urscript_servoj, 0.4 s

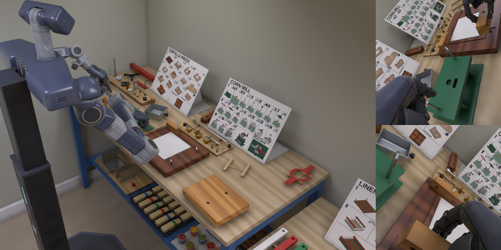R joints 15 40 -84 104 5 -95 73, 413 23 123, 0 0 -100, 100 1 0, 26, tips 15 26 124, 23 66 125, 7 66 125, -10 43 56, -22 42 51. L joints 97 84 -97 101 110 -57 -50, 393 372 207, 0 0 -100, -71 71 0, 71, tips 15 13 123, 15 -103 125, 6 -44 74, -10 -40 66, -22 -39 60. Torso joints 693. Base. Camera -374 -1354 1172, 52 66 -54, 79 -62 1
servoj([0.2635, 0.6991, -1.4727, 1.8155, 0.0841, -1.6595, 1.2761]) # right
rq_move(187) # right
set_thumb([0.015, 0.026, 0.124]) # right
set_index([0.023, 0.066, 0.125]) # right
set_middle([0.007, 0.066, 0.125]) # right
set_ring([-0.010, 0.043, 0.056]) # right
set_little([-0.022, 0.042, 0.051]) # right
servoj([1.6927, 1.4610, -1.6970, 1.7555, 1.9237, -0.9990, -0.8784]) # left
rq_move(67) # left
set_thumb([0.015, 0.013, 0.123]) # left
set_index([0.015, -0.103, 0.125]) # left
set_middle([0.006, -0.044, 0.074]) # left
set_ring([-0.010, -0.040, 0.066]) # left
set_little([-0.022, -0.039, 0.060]) # left
set_torso([0.693])
set_base([0.000, 0.000, 0.0000])

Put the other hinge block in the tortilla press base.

servoj([0.2756, 0.6898, -1.4835, 1.8032, 0.0751, -1.6394, 1.2744]) # right
rq_move(227) # right
set_thumb([0.020, 0.065, 0.106]) # right
set_index([0.021, 0.044, 0.118]) # right
set_middle([0.005, 0.046, 0.116]) # right
set_ring([-0.011, 0.042, 0.056]) # right
set_thumb([0.015, 0.012, 0.122]) # left
set_index([0.015, -0.106, 0.123]) # left
set_middle([0.007, -0.043, 0.075]) # left
set_little([-0.021, -0.039, 0.061]) # left
set_base([0.000, 0.000, 0.0002])
